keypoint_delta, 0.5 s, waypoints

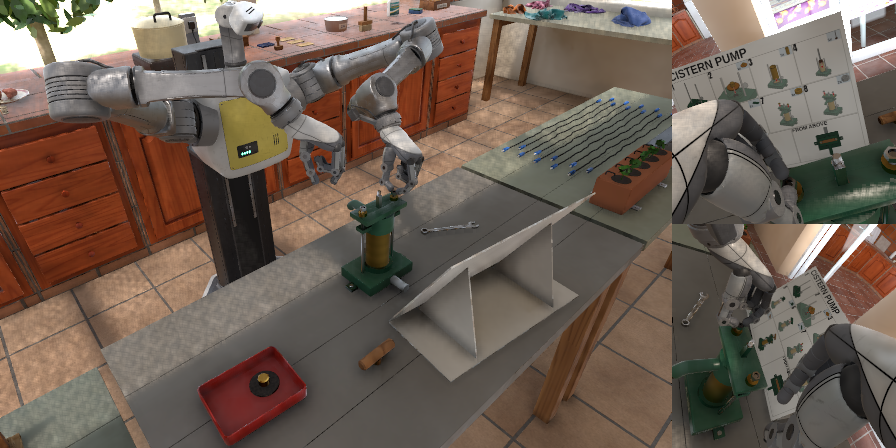R -37 458 832, 0 100 0, 100 0 -8, 11, tips 15 31 134, 16 70 135, 7 47 80, -11 43 71. L 123 545 916, -17 97 -20, -76 0 65, 0, tips 18 -39 122, 19 -63 123, 7 -47 73, -11 -45 65. Base. Camera 765, -2 57 82, 100 3 0

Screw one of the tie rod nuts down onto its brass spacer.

R500500500496500500504500499t500499499i500501500m500500500r500500499 L499480500491500507509500492t499509500i499493501m500500505r500501504 B500500500
